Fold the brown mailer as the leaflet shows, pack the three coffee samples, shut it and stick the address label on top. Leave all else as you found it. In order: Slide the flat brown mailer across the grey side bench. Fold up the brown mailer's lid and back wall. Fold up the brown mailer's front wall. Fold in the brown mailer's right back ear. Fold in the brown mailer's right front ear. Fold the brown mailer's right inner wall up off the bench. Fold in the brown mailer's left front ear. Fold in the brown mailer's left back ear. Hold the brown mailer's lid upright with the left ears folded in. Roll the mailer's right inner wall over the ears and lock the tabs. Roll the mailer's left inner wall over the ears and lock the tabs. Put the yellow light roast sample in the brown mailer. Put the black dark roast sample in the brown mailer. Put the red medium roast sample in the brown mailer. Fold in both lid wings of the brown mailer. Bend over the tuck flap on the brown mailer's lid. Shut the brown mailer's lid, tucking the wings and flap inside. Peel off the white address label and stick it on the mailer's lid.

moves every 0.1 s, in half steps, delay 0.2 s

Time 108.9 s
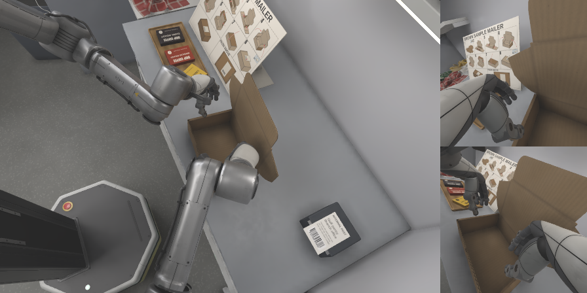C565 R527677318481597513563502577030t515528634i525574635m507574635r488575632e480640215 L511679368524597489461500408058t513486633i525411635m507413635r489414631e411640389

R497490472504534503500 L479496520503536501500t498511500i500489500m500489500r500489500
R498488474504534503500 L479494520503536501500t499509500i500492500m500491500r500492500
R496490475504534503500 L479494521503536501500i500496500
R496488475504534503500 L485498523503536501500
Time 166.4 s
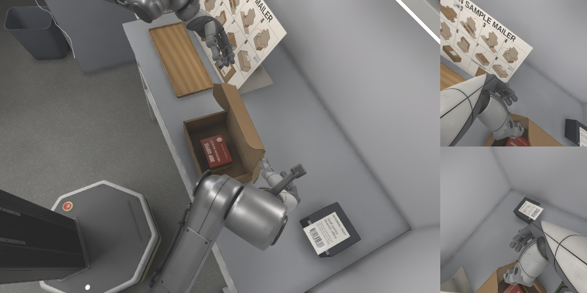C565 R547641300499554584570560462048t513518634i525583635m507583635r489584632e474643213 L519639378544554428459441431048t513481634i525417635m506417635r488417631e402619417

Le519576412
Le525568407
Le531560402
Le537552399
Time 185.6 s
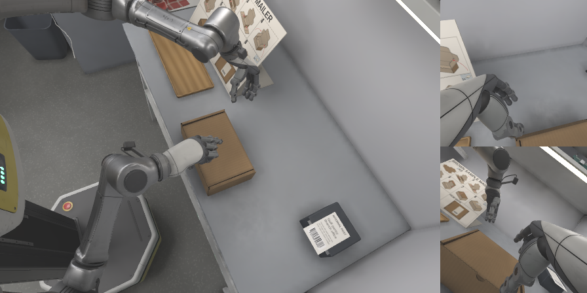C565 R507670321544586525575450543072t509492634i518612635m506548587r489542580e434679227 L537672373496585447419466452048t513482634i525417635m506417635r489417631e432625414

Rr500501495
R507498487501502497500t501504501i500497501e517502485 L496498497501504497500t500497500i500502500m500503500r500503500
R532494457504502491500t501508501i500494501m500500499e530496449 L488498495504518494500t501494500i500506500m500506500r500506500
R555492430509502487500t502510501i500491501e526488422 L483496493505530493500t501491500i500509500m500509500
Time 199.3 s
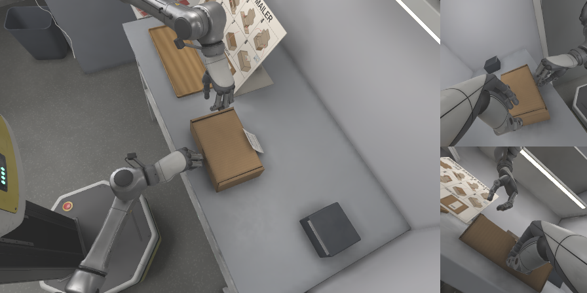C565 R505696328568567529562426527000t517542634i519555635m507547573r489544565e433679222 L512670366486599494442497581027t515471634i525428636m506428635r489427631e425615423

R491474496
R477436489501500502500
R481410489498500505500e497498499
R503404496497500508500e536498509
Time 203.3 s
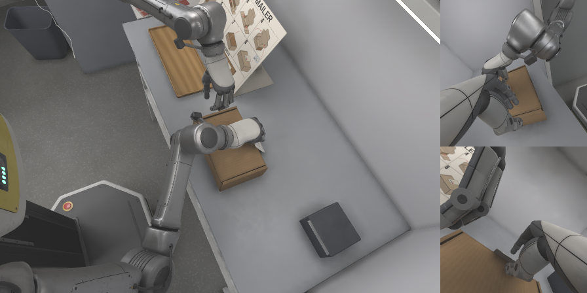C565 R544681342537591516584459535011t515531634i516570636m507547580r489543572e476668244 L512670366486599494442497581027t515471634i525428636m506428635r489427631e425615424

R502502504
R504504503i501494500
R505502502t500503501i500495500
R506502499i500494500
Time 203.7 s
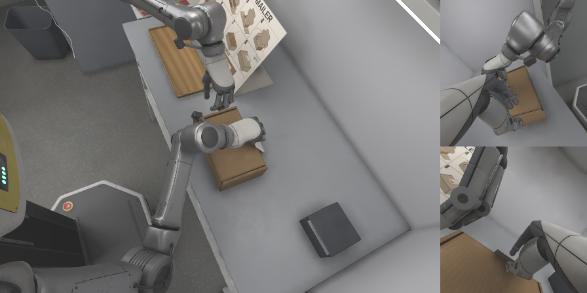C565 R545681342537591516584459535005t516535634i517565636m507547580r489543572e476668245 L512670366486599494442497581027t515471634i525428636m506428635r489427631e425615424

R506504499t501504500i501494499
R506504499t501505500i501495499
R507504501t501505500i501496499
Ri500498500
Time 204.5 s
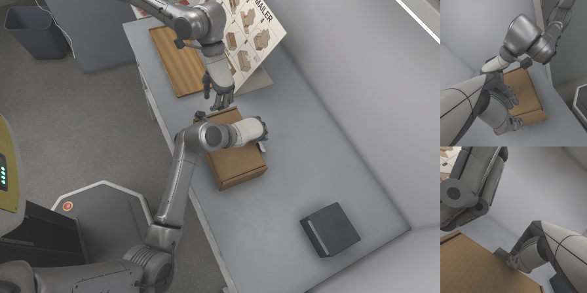C565 R547682343537591516584460535000t517543635i518558636m507547580r489543572e477667246 L512670366486599494442497581027t515471634i525428636m506428635r489427631e425615423

R499460498504500487500t501511496i502489496r500500497
R496446496509500478500t501512496i502489496m500500497r500500497
R490440494513500471500t501511496m500500497r500500497e496504482
R484446490516502470500t501511496m500500497r500500497e491508478
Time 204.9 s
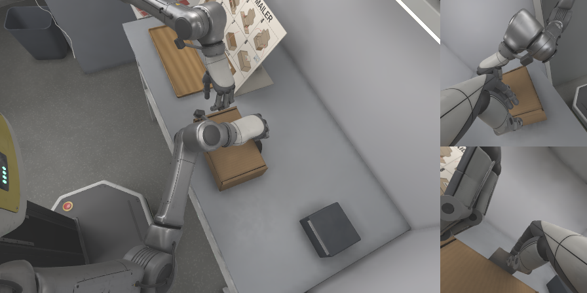C565 R548676343543588518582453534000t517543634i518556635m507547576r489543568e477667245 L512670366486599494442497581027t515471634i525428636m506428635r489427631e425615423

R481456489518502469500t501511496m500500497r500501497
R478466487520502468500t501511496m500500497r500501497
R471474483521502470500t501510496m500500497r500501497
R470476481521504471500t501510497m500500497r500501497
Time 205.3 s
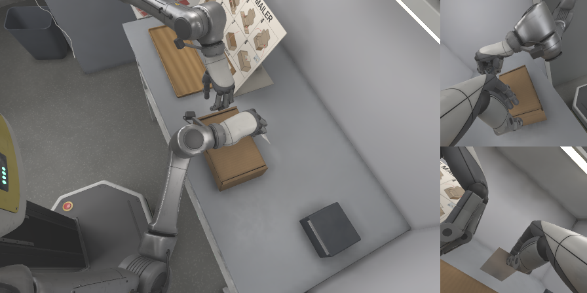C565 R545665342562574527569433527000t517544634i518556635m507547573r489544564e474669241 L512670366486599494442497581027t515471634i525428636m506428635r489427631e425615424

R469480482521504471500
R457490477521502479500t501510496m500501498r500501498
R445498471518502487500e471510465
R438502466516502492500e467510465
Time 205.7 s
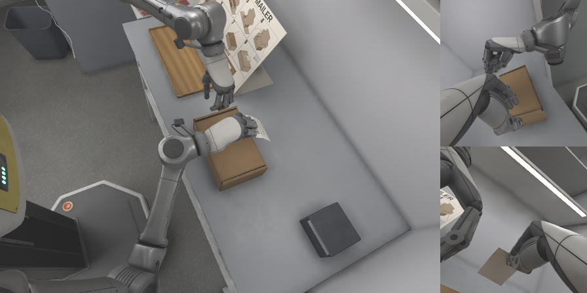C565 R539659339576555535554417513000t517544634i518556635m507547569r489545561e468672235 L512670366486599494442497581027t515471634i525428636m506428635r489427631e425615424

R443504466515502495500e464510469
R464504478510502497500e478506482
hold
hold
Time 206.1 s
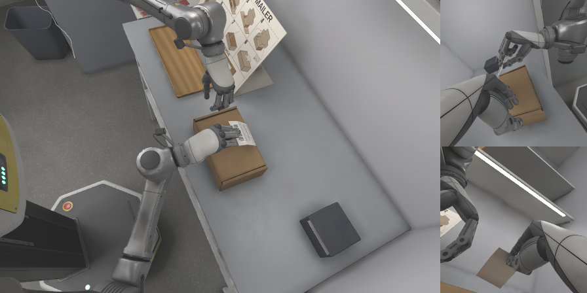C565 R527660332579547539550413503000t517544634i518555635m507548568r489546560e460675228 L512670366486599494442497581027t515471634i525428636m506428635r489427631e425615423

hold
hold
R496500497497500499500 L502498495
R497508499487500496500 L530504479
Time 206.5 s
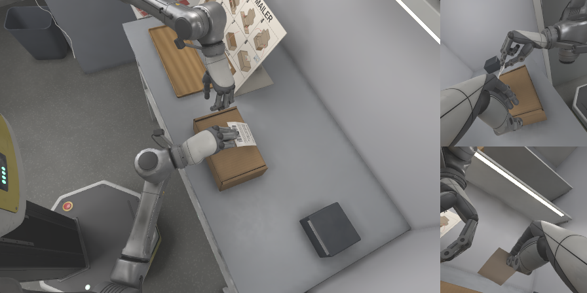C565 R527660332580546539549413502000t517544634i518555635m507548568r489546560e459675227 L512670366486599494442497581027t515471634i525428636m506428635r489427631e425615423

R498516501478498491500 L559508462500502500500
R500524500483498493500 L574510452e576502446
R496528496 L571510453502502499500
R484532490 L542504472
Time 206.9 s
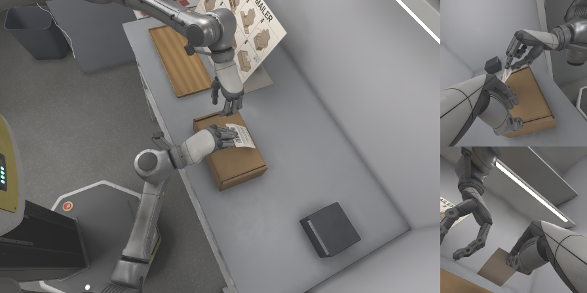C565 R527663332581547535546412512000t517544634i518555635m507548568r489546560e459675226 L520672361486599494443497582027t515471634i525428636m506428635r489427631e432616419

R474538488 L511500490
R469538491
R473538491 L497498495
R479538490 L513504469
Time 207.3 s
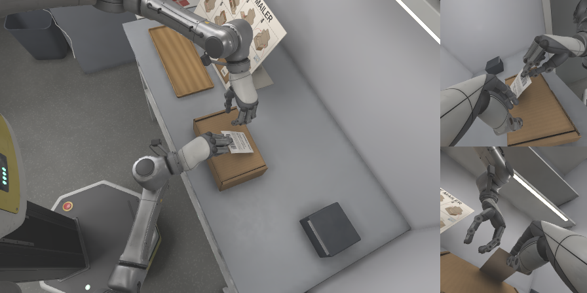C565 R522672330581547534545412513000t517544634i518555635m507548568r489546560e456675223 L528673356486599495443496582027t515471634i525428636m506428635r489427631e441616412

R487534491 L526510440
R493518495 L529512425
L527510428
L516504456
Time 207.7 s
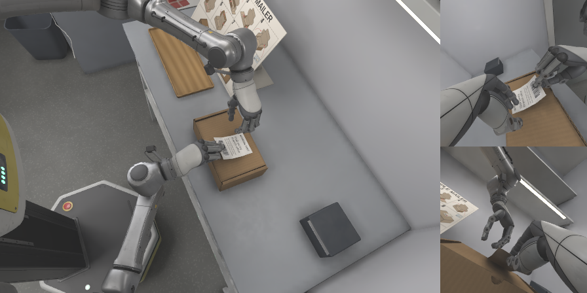C565 R519679329582547534545412513000t517544634i518555635m507548568r489546560e454676222 L533675345486599495443496582027t515471634i525428636m506428635r489427631e448618404

L502500486
hold
hold
hold
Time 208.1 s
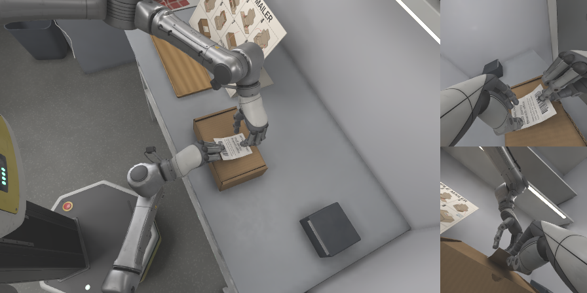C565 R519678329581547534545412513000t517544634i518555635m507548568r489546560e454676222 L535676340486599495443496582027t515471634i525428636m506428635r489427631e450619401

L499498498
hold
L499498498
hold
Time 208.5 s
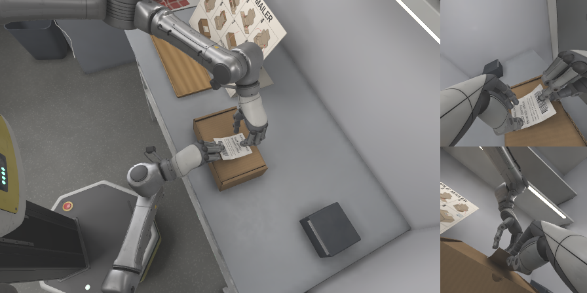C565 R519678329581547534545412513000t517544634i518555635m507548568r489546560e454676222 L535676339486599495443496582027t515471634i525428636m506428635r489427631e450619401

hold
L497518499
L497534499
L499532498
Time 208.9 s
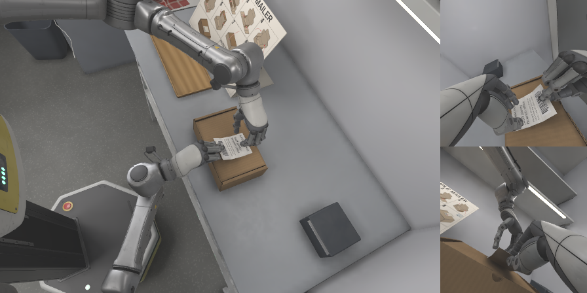C565 R519678329581547534545412513000t517544634i518555635m507548568r489546560e454676222 L535676339487599495443496582027t515471634i525428636m506428635r489427631e451619401

L499520498
L497516499
L496516502
hold
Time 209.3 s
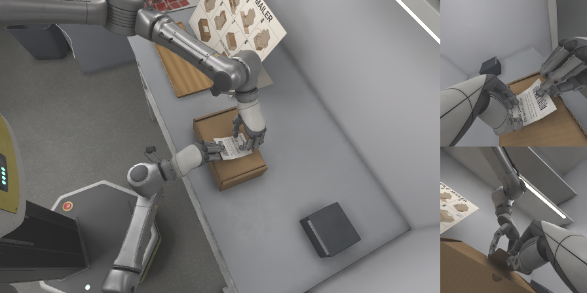C565 R519678329581547534545412513000t517544634i518555635m507548568r489546560e454676222 L536682339487599495443497582027t515471634i525428636m506429634r489427631e450622399

L496514504m500497502
Lm500496503
Lm500495503
Rt502508498i501492497
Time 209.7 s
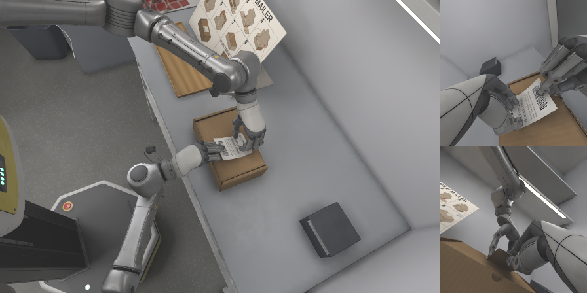C565 R519678329581547534545412513000t517543634i518555635m507548568r489546560e454676222 L536683339488599495443498582026t515471634i525428636m507431633r489428631e450623398

Rt500503499i500497499 Lm500494504r500499501
Rt500499500i500501500
Lm500493504
Rt500499500i500501500 Lm500492504
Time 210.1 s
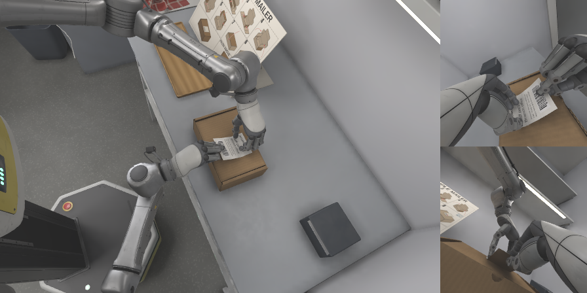C565 R519678329581547534545412513000t517542634i518556635m507548568r489546560e454676222 L536683339488599495443498582026t515471634i525428636m507430634r489427631e450623398

Ri500502500
Rt500497500i500503500 Lm500492505
Rt499492500i499509500m500500502r500499503 Lm499491505
Rt498487499i498512500m500497505r500498506 Lr499500501
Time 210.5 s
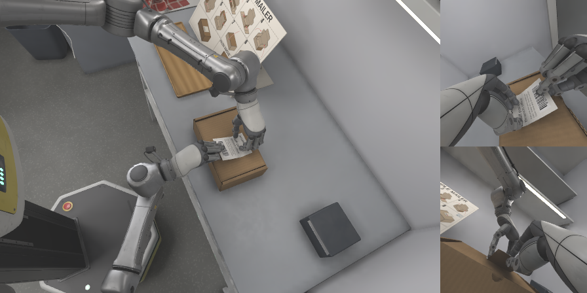C565 R519678329581547534545412513000t517541634i518557635m507548568r489546560e454676222 L536683339488599495443498582026t515471634i525428636m507430634r489427631e450623398

Rt498487499i499511500m500499507r500498508 Lm499490505
Rt498490499i499506500m500500504r500499506
Rt499494499m500500502r500500505 Lm500489505
Rt499497500m500500502
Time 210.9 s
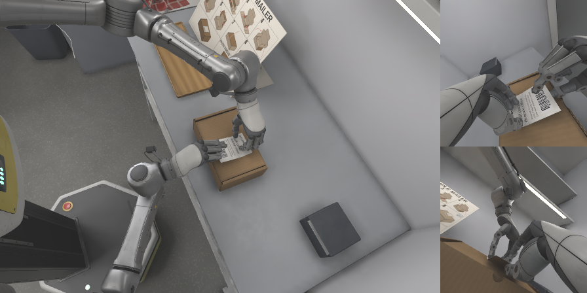C565 R519679329581547534545412513015t515527634i517569635m507547574r489544567e455676222 L536683339488599494443498582026t515471634i525428636m506430634r488427632e450623398

Rm500501504 Lm500488505
R497498499499500503500t500500501
R502498499494500514500t500501500m500500502
R505496502488500526500t501502500m500500502e487506509 Lm500487505r500500499
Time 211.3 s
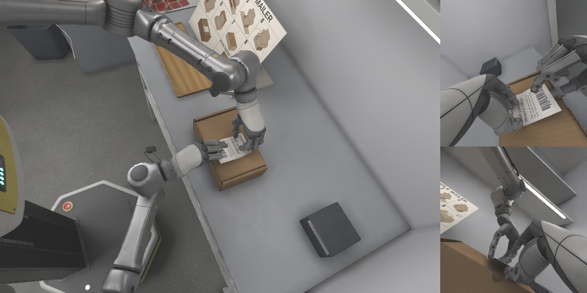C565 R519678329581547534546412513019t514524634i516570635m507548578r489544571e454676222 L536683339488599494443498582026t515471634i525428636m506430635r488427632e450623399

R508494503488500530500t501503500
R508494503487500531500 Lm500487505
R508496503487500531500t501503501
R506496504487500531500 Lm500486505
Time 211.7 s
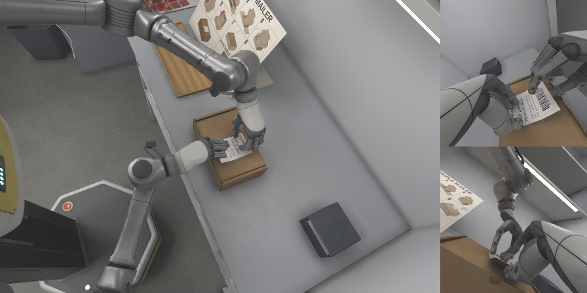C565 R520678329571564530561423520016t515526634i516570635m507547580r489544571e452677224 L536682339488599494443498582026t515471634i525428636m507429635r488427631e450623399

R508496503487502531500t500502501e509500536
R504498503488500530500e527494527
R492496497492500520500t500501500
R478492491 Lm500486506
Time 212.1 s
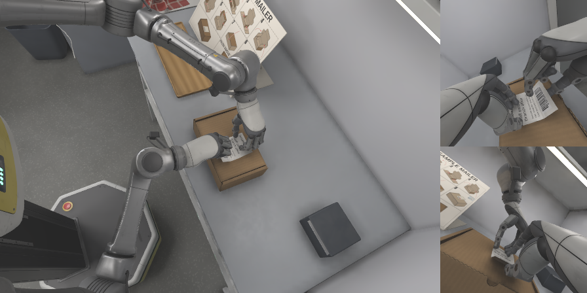C565 R521679330554581523577442526014t515529635i516570635m507548580r489544571e451677230 L536682339488599494443498582027t515471634i525428636m507428635r488427631e450623399

R461482484 Lm499485506
R452478475e478504482 L494512501
R453478459e477504467 L493498499m499485506
R453476438t500501499e468502449 L488484495e502486508
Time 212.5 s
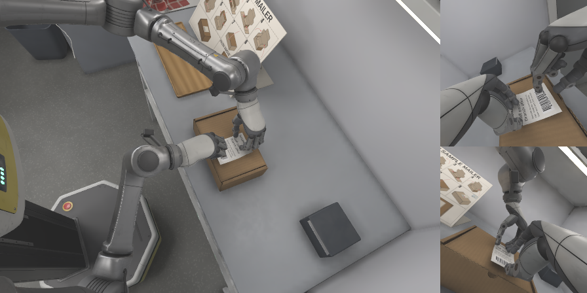C565 R515676327549585521580447528013t515530635i516570635m507548580r489544571e450678230 L536682339488599494443498582027t515471634i525428636m506428635r488427631e450623399

R451472428e462500443 L461484479m500488503e485494523
R452472430t500501500e465496444 L434494471m501496500
R467482456 L445514479m501509497
R486494485 L476526492m501513496
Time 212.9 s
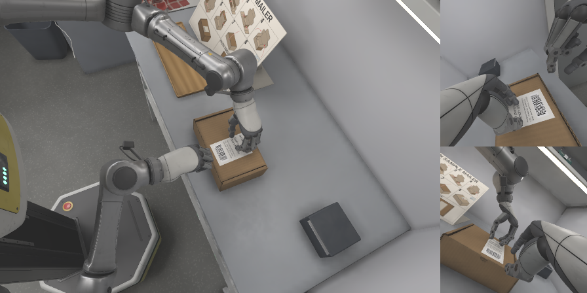C565 R505671315549585521580447528012t515531634i516570635m507548580r489544571e443678220 L530680337487599495443496582034t515471634i525428636m506414640r488427631e448621402

L495508498m500511496
L491486500m500507498
L470482490
L452492479m500501500
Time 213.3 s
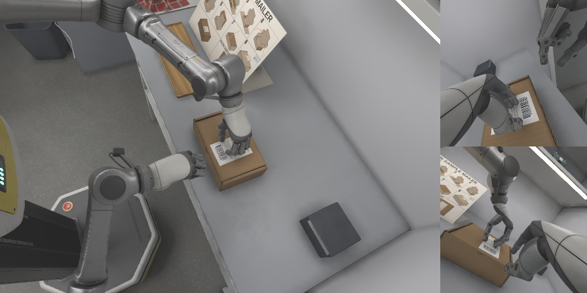C565 R502670311549585521580447528012t515531634i516570635m507548580r489544571e440677215 L525682335487599495443497582028t515471634i525428636m507427636r488427631e444624404

L461514484m500499500
L484530495
L499524498
L500512500
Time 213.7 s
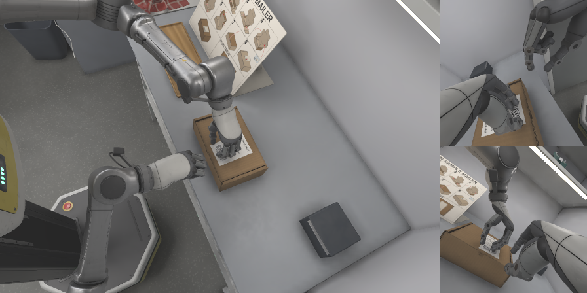C565 R502670311549585521580447528012t515531634i516570635m507548580r489544571e440678216 L517683332487599495443496582027t515471635i525428636m507428635r488427631e441625407

Lr500499501
Lm499496503r500498502
Lm499495503
Lr500497502
Lm500494503
Lm500493504r501496502
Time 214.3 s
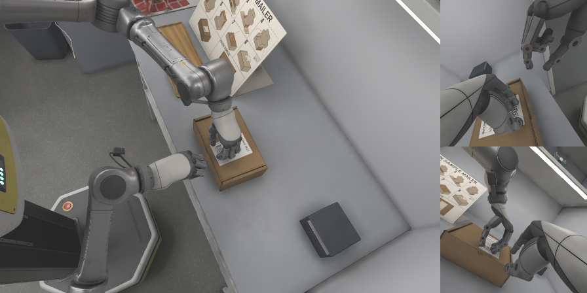C565 R502670311549585521580447528012t515531634i516570635m507548580r489544571e440677216 L518683332488599495443497582026t515471634i525428636m506431634r489429631e440627406

R501500502
Lm500492504
Lr500496501
Lm500491504r500495501
hold
Lm500490504
L494504501
L487488497m500489504r499496501
L483492493
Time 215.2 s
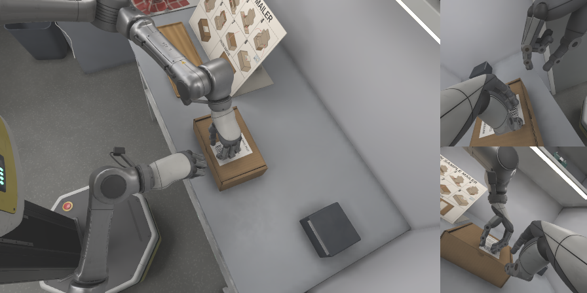C565 R502670311549585521580447528012t515531634i516570635m507548580r489544571e440678216 L518683332488599495443497582026t515471634i525428636m507430634r489428631e440627406

L484510490m500496501r500502499
L486520494m500505499r500503499
R499500498 Lm500505499r500503499
L495506503m501505500
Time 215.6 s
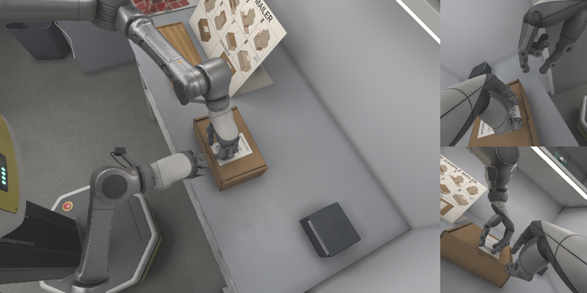C565 R503670311549585521580447528012t515531634i516570635m507548580r489544571e440678216 L516682331487599495443497582030t515471634i525428636m506421637r488424632e439627407

L503488505m501504500
L521480512m500504500
L547482519
L564492524m500500499
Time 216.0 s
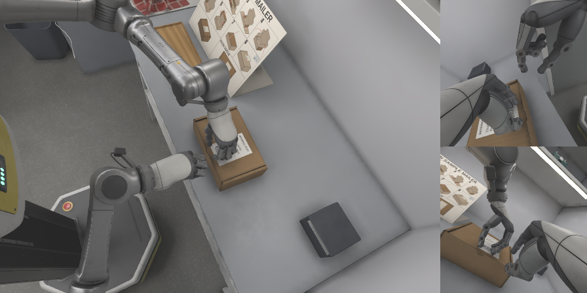C565 R503670311549585521580447528012t515531634i516570635m507548580r489544571e440678216 L515682331487599495443497582028t515471634i525428636m507427636r488427631e439627407

L568496529m500499500
L554506522m500499500
L527524513
L506526504
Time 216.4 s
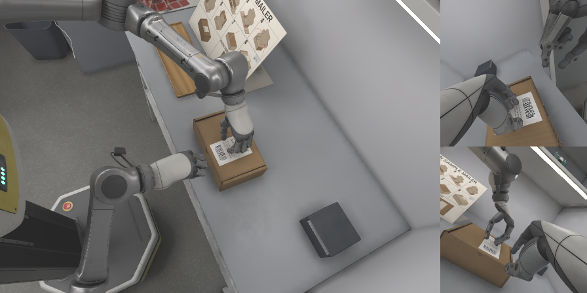C565 R503670311549585521580447528012t515531634i516570635m507548580r489544571e440678216 L528680336486599495443496582027t515471634i525428636m507428635r488427631e446622403

hold
L497514504m500498502r500499501
Lm500497502
hold
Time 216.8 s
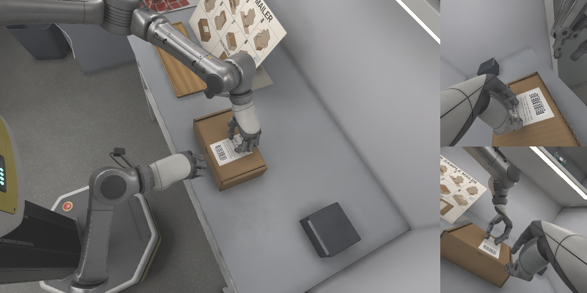C565 R502670311549585521580447528012t515531634i516570635m507548580r489544571e440677216 L532683337487599495443497582026t515471634i525428636m507430634r489428631e448623400

Lm499496503r500498501
Lm499495503
R503494496t500496500i500504500 L493496508501498502500t500503500i500497500m499491503r500494502
R508488489t499493500i500507500 L487466515499494503500t499506500i500493500m499486503r500490501
R512484483t499490499i500510500 L478452531496488500500t499509500i500491500m499484502r500489500e471480544
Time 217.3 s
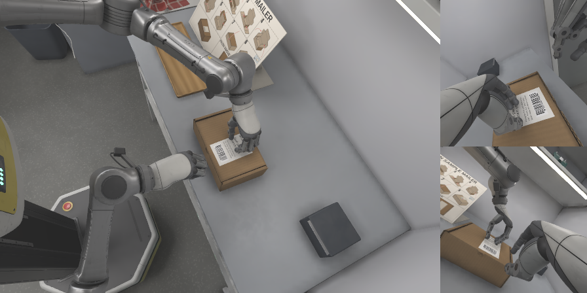C565 R502670311549585521580447528012t515531634i516570635m507548580r489544571e440677216 L532683337488599495443498582026t515471634i525428636m507430634r489429631e448623400

R510480479t498489499i499511500 L460460554489480496500t498510500i500490500m500490500r500490499e440492564
R508480480t498489500i500511500 L447474569486474494500t498511500i500490500m501494499r500491500
R509480482t498489500i500511500m500499500 L445482574486472494500t498511500i500489500m501494499r500491500
R511482481t498491500i500509500 L446484576484472495500t499509499i500491500m500494499r500493500
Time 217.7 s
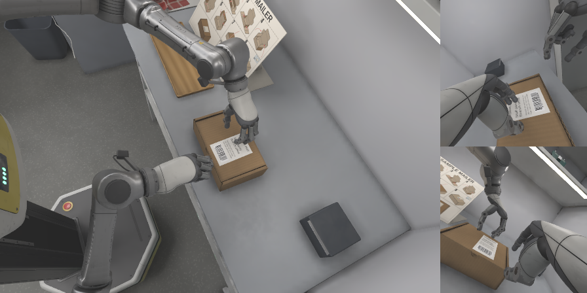C565 R505667308549585521580447528027t514521634i516581635m507548580r489544571e442677214 L528676344489599490436501577048t514480635i525418636m506413637r489416632e440621410

R514484479 L448484575484472495500m500496499
R512486483 L447484573486472494500
L447484573486472494500
L447484573484472495500
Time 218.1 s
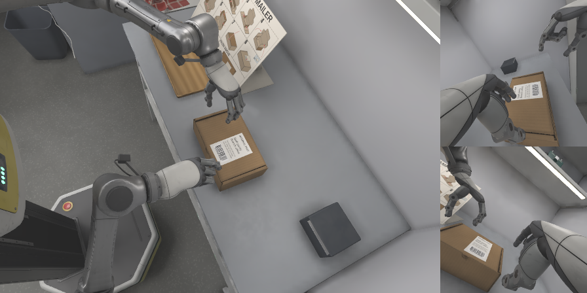C565 R508663304549585521580447528045t512509634i516593635m507547580r489544571e444676211 L517672360498597477422513561069t512492634i525406636m506406635r489406631e419623423

L446484572484472495500
L458488555489478496500
L479494524495490498500
hold
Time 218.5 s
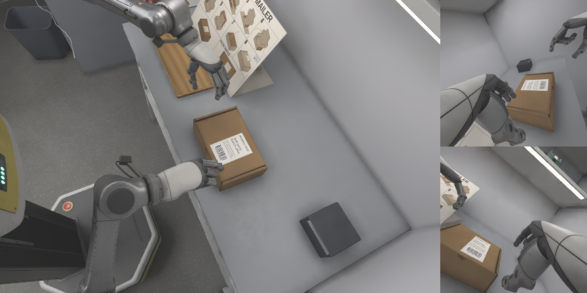C565 R509663303549585521580447528046t512508634i516593635m507547580r489544571e445676211 L507668376509594467412522541070t512492634i525406636m506406635r489406631e397623430

L501500497
L499500498
hold
R496498497
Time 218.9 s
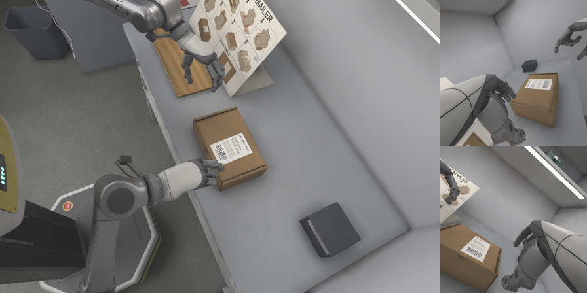C565 R509663303549585521580447528046t512508634i516593635m507547580r489544571e445676211 L504667380511593465410524536070t512492634i525406636m506406635r489406631e392622431

R496498496 L495498498
hold
hold
R499498498
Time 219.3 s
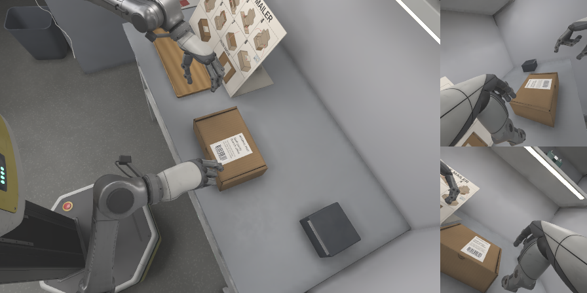C565 R508663303549585521580447528046t512508634i516593635m507547580r489544571e444676211 L504668380511593465410524537070t512492634i525406636m506406635r489406631e392622431

hold
hold
hold
hold
